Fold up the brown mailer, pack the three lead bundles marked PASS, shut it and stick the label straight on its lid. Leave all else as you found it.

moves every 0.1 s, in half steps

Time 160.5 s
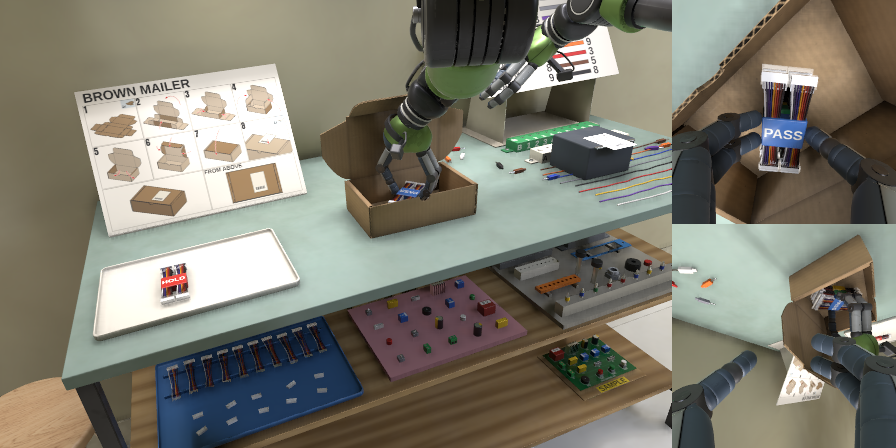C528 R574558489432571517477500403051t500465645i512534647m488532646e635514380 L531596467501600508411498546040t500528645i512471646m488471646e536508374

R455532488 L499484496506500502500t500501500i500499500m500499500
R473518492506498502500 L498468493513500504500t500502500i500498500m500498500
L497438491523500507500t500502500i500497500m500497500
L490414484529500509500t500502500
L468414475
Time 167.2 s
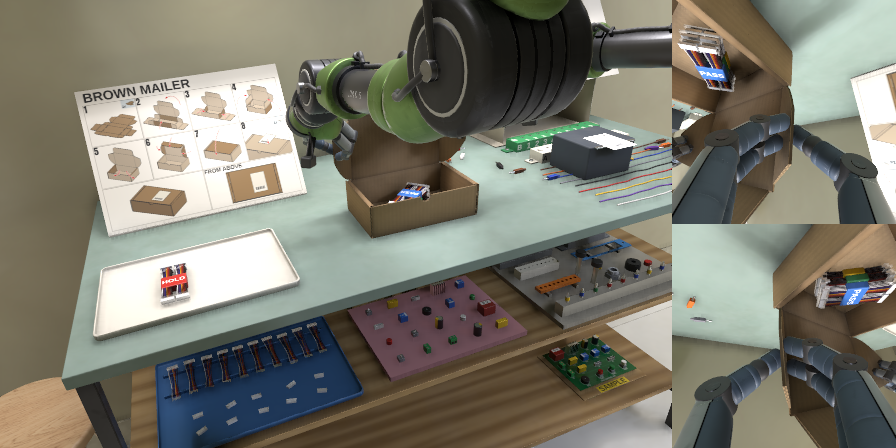C528 R559571483439569539446500416000t500492644i512507646m488508645e635514379 L499571464528569566408501539000t500511645i512497645m488494646e531514343

R477496480486530506500 L530496497492470487500m500506497
R475496480487528507500 L530496497493470487500i500505498m500504498
R474498482489526507500 L532498499495472488500
R472500481491526508500 L531498501497474489500i500508496m500501500
R471500485495524509500i500490495m500499499 L531500501501476490500
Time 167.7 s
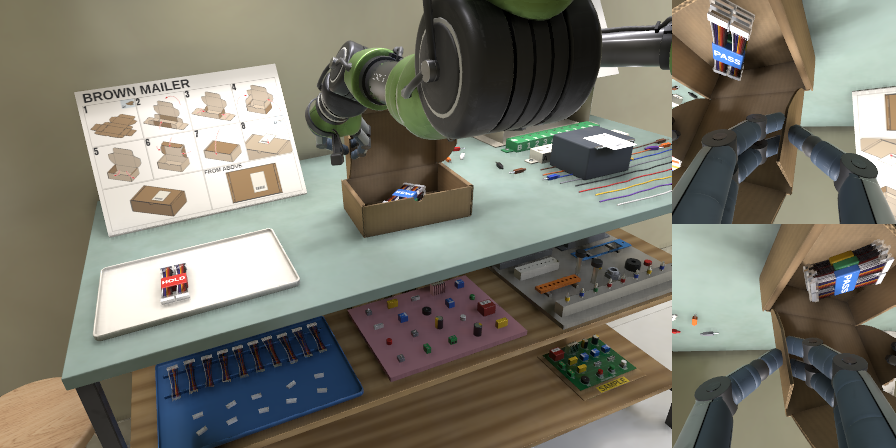C528 R555571480445570545430491429000t500492644i512508647m488508645e634514381 L505571464520570568402510518000t500511645i512493647m488496645e532514340

R474504483501520511500 L530502499506478494500i500511494
R479508479509514511500 L527508494516484497500
R487514473521510513500 L524514484527490502500t500492497i500511494m500503498
R497522468533504515500i500487494m500501501 L520522475537496509500
R502528465540500514500 L518526470540498512500
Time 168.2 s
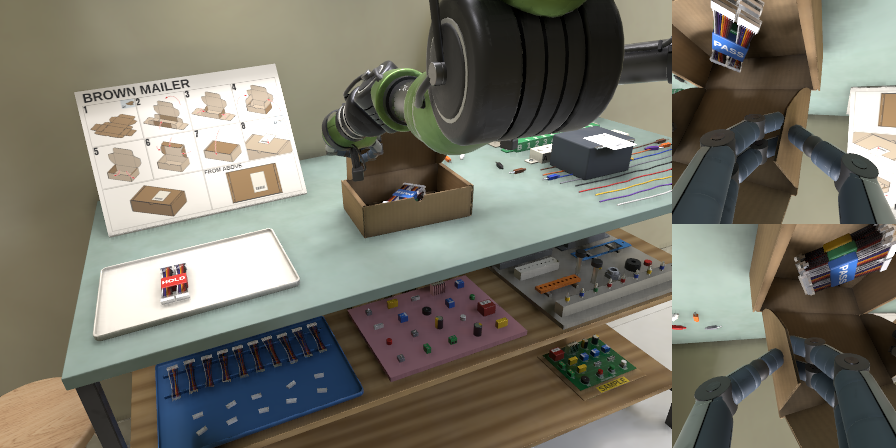C528 R553573476444558559424493436000t500492644i512510647m488508645e634514380 L508573462511558581401507509000t500512645i512492647m488497644e533514335

R504532468540498512500t500508497i500487494m500497499 L518530470540502512500
R505532470538498512500 L517530474538504512500
R504534474536498511500 L513532477536504511500
R505534478534496511500 L513532479535504509500i500513494m500501500
R504532480532496510500 L510530482532504510500
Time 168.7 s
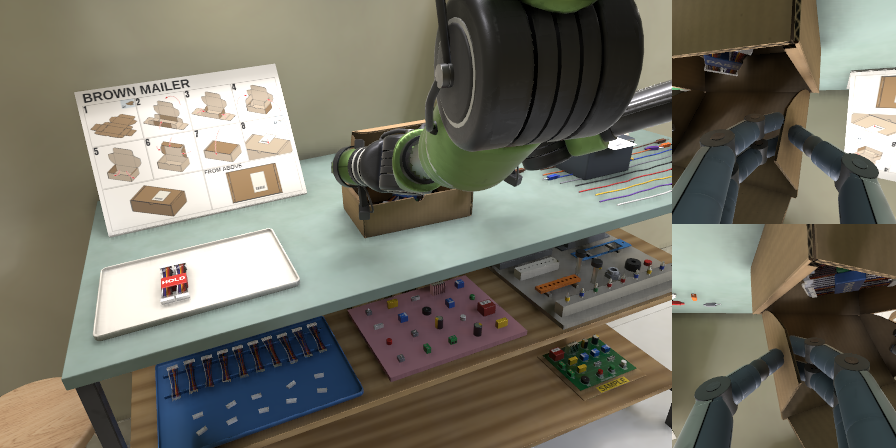C528 R554578470440534572424504435000t500492644i512509647m488507645e636514379 L510579457507535593401496509000t500512644i512492647m488497644e533513331

R505532485531498510500 L509528484532504510500
R506532487529498509500t500507498i500486493 L507528485531504510500
R507528490525498508500 L506524487527504508500
R509522492519498506500 L503518490521502507500
R506516495 L502510494513502504500
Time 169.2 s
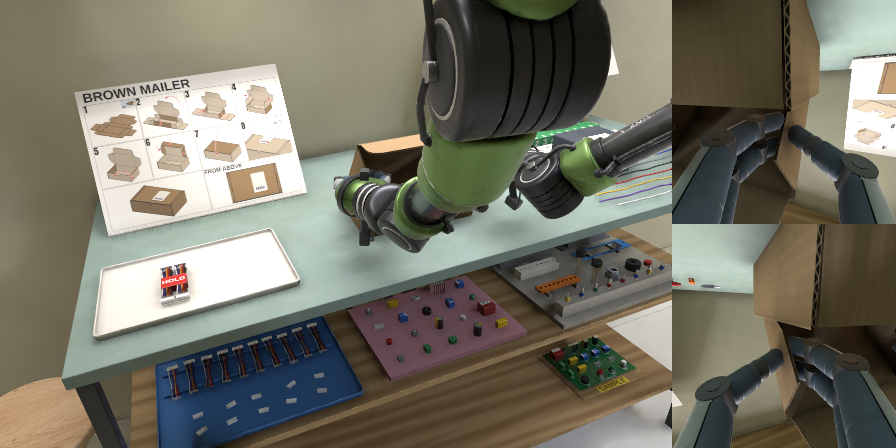C528 R556583468438516577424512436000t500492644i512509647m488507645e629514383 L510584454507517598401489509000t500512644i512493647m488497645e532514338

hold
hold
R503506499501500498500 Lt500493498i500513493
hold
hold
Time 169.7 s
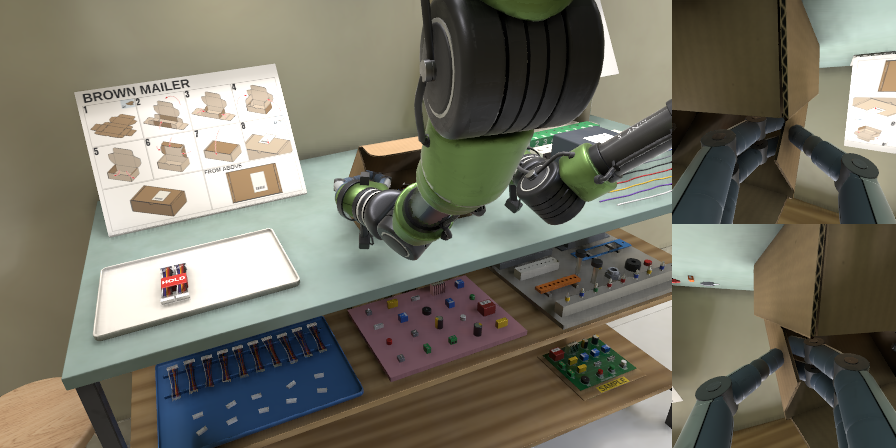C528 R556583468437514577424512436000t500492644i512509647m488507645e627514384 L510584454507515599401488509000t500512645i512493647m488497645e532514339

hold
R501500498500500500500
hold
hold
hold
R501498498500500500500
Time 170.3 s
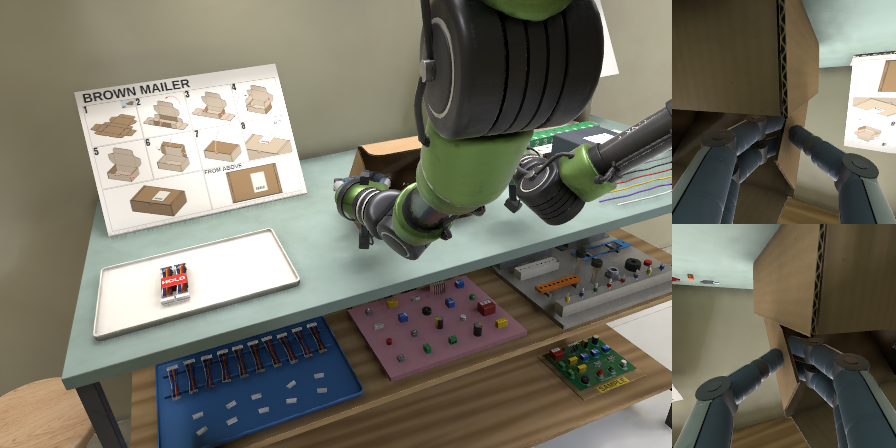C528 R556583468437513577424512436000t500492645i512509647m488507645e627514384 L510584454507515599401488509000t500512645i512493647m488497645e532514339

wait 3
Rt500506498
R501504498499500497500t500503499i500494497m500499499
R503506499497500497500t500499500i500501500m500501500
R503508499t500498500i500502500m500502500
R502506501497500497500t500497500i500503500m500503500
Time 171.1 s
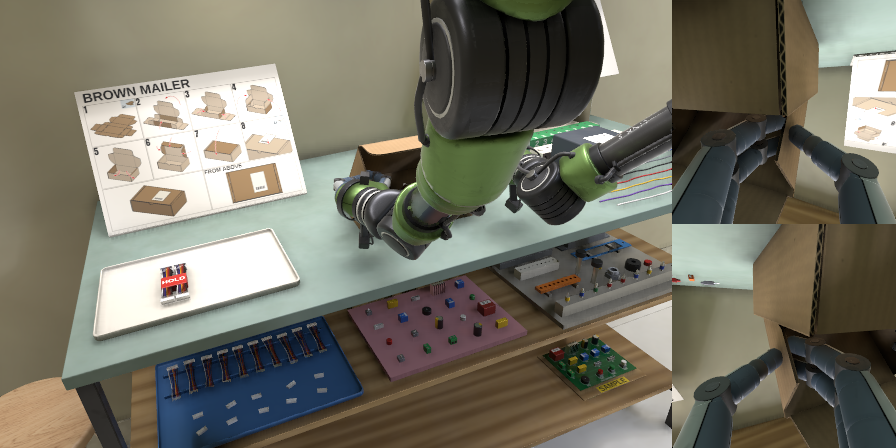C528 R556583468438514577424512436003t500490645i512510647m488508645e628514384 L510584454507515599401488509000t500512645i512493646m488497645e532514339

Rt500497500i500504500m500504500
Rt500491500i500509500m500510501
Rt500481500i500516500m500518502
Rt500475500i500521500m500524502 L501502498
Rt500471499i500524500m500526501
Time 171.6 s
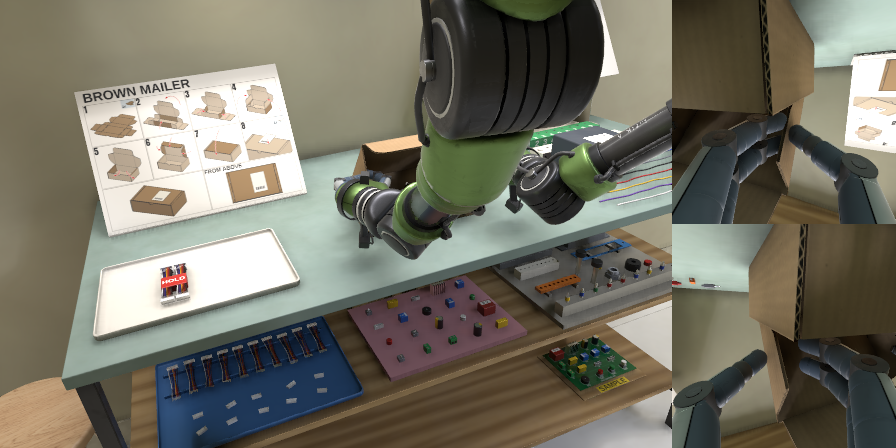C528 R556584468438515577424512436037t500471646i512525647m488526647e627514384 L510584454507515599401488509000t500512645i512495646m488496645e532514339

Rt500483500m500517500
Rt500493500
hold
Rt500501500
Rt500501500m500501500
R509496484
